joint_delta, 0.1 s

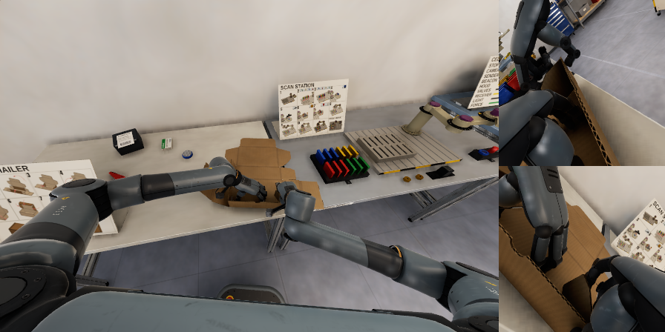R joints 19 49 -63 122 -3 -72 66, 467 -114 57, 8 -13 -99, 98 16 6, 28, tips 17 15 108, 27 77 108, 6 44 75, -13 40 67. L joints 46 46 -72 101 82 -42 -37, 481 22 17, 0 -2 -100, -2 100 -3, 86, tips 16 7 123, 28 -96 125, 6 -96 124, -17 -98 121. Torso joints 714. Base. Head 4 50. Camera 124 4 665, 65 4 -76, 6 -100 0

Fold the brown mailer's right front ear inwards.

R504496500496505500498500t500500500i500501501m500500500r500500500 L488494503480525509464485t500495501i500500500m500500501r500499500 T499 B500500500
